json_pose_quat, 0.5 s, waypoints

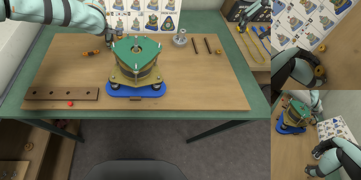R 496 -303 1025, 1 0 -100, 59 81 0, 33, tips 12 17 104, 20 62 105, 5 62 105. L 679 115 831, 0 0 -100, -100 1 0, 33, tips 13 -17 104, 20 -62 105, 6 -62 105. Base. Head 0 46. Camera 203 -1 1239, 49 0 -87, 0 -100 0
{"right": {"position": [0.496, -0.303, 1.025], "rotation": [0.003, 0.308, 0.952, 0.001], "gripper": 0.033, "thumb": [0.012, 0.017, 0.104], "index": [0.020, 0.062, 0.105], "middle": [0.005, 0.062, 0.105]}, "left": {"position": [0.679, 0.115, 0.831], "rotation": [0.002, -0.704, 0.711, 0.001], "gripper": 0.033, "thumb": [0.013, -0.017, 0.104], "index": [0.020, -0.062, 0.105], "middle": [0.006, -0.062, 0.105]}, "base": [0.000, 0.000, 0.000], "head": [0.000, 0.799]}

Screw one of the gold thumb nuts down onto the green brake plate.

{"right": {"thumb": [0.012, 0.016, 0.105]}, "left": {"rotation": [0.003, -0.703, 0.711, 0.000], "gripper": 0.025, "thumb": [0.013, -0.021, 0.104], "index": [0.020, -0.058, 0.105], "middle": [0.006, -0.057, 0.105]}}
